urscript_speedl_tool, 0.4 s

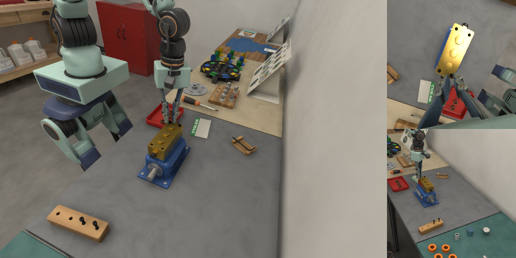R -40 388 514, -1 100 -1, -96 -1 -28, 13. Base. Camera 541, 7 64 76, 99 -10 0

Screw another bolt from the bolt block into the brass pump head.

speedl(in_tool([0.040, 0.001, 0.000, 0.00, -0.01, 0.01]), a=5)
rq_move(232)
set_base([0.001, 0.002, 0.002])
